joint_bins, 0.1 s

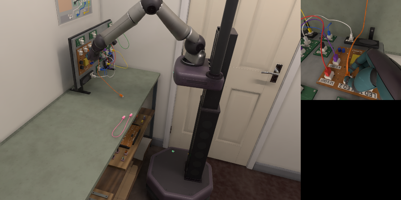R joints -31 53 -28 84 -49 28 -78, 705 -35 1146, 73 -68 -5, -3 4 -100, 0, tips 16 37 124, 16 59 126, 7 45 63, -11 43 56, -22 42 50. Torso joints 865. Base. Camera 120 1258 1667, 11 -84 -53, -98 -17 7

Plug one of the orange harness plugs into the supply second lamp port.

130 128 130 125 129 130 124 0 128 130 127 128 126 127 128 128 128 128 128 128 128 128 128 128 128 128 128
